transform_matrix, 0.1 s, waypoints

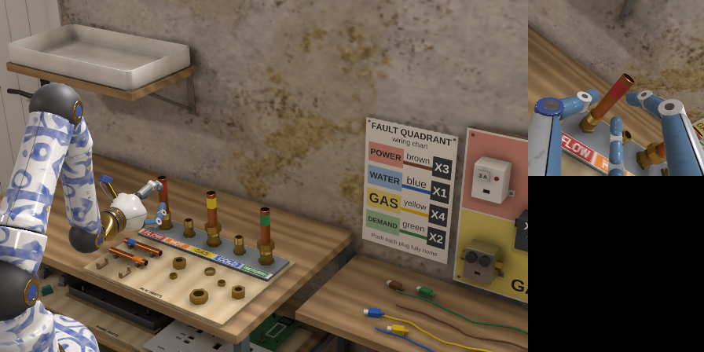R 598 143 120, 99 12 -10, 13 -99 10, 39, tips 0 -33 146, 21 12 146, -22 13 146. Base. Camera -629 -1033 994, 74 51 -44, 56 -83 -2
matrix: 0.091 0.130 0.987 0.598 0.116 -0.986 0.119 0.143 0.989 0.104 -0.105 0.120; gripper: 0.039; thumb: 0.000 -0.033 0.146; index: 0.021 0.012 0.146; middle: -0.022 0.013 0.146
base: 0.000 0.000 0.000

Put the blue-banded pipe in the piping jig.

matrix: 0.290 0.267 0.919 0.587 0.392 -0.909 0.141 0.146 0.873 0.320 -0.368 0.109; gripper: 0.035; thumb: 0.000 -0.027 0.146; index: 0.022 0.012 0.147
